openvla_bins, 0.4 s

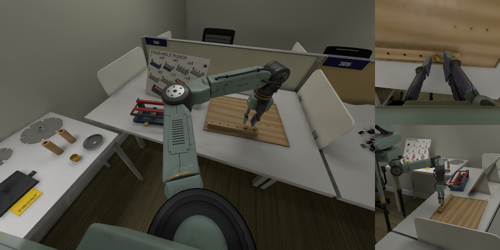R 312 -20 632, 0 67 74, 98 14 -12, 27. Base. Head 12 48. Camera 543, 0 -67 -74

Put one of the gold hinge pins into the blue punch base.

128 134 134 128 127 129 57 128 128 128 128 128
